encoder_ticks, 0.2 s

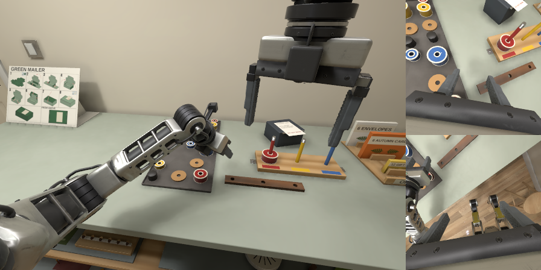R joints 125 0 -94 70 -56 98 -108, 398 64 321, 0 0 -100, 0 -100 0, 110. L joints 39 40 -27 103 -140 80 21, 571 253 101, 64 -11 -76, -17 -98 0, 59. Torso joints 357. Base. Head 31 31. Camera 117 47 454, 74 44 -51, 52 -86 0
3467,2045,984,2850,1412,3163,821,110,2491,2503,1737,3221,460,2953,2287,59,357,0,0,2048,2402,2398

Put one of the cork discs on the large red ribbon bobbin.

3467,2045,983,2850,1411,3163,821,110,2397,2594,1792,3281,505,2936,2296,59,357,0,0,2048,2402,2398
